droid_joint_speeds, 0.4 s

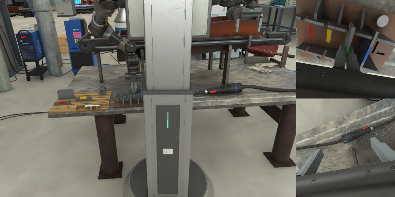R joints 141 72 -136 130 -84 13 143, 356 -461 463, 0 0 -100, 0 100 0, 110. L joints 63 29 -121 99 -49 -29 -17, 364 225 81, 0 0 -100, 13 -99 0, 6. Torso joints 788. Base. Camera -1046 3 678, 90 8 -42, 8 -100 -4

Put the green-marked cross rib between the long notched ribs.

[0.00, 0.00, 0.00, 0.00, 0.00, 0.00, 0.00, 0.00, -0.04, -0.01, -0.01, -0.07, 0.05, 0.01, -0.06, 1.00, 0.000, 0.000, 0.000, 0.000]
